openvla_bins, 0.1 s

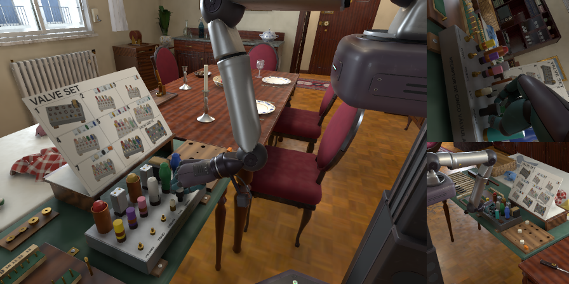R -95 141 684, -45 51 73, -88 -11 -46, 11, tips 14 28 124, 16 64 126, 6 44 71, -10 40 63, -21 39 56. Base. Camera 558, 2 -87 -49

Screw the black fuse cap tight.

127 128 128 127 163 147 0 128 129 128 128 127 128 128 128 127 128 128 128 128 128 127 128 128 128
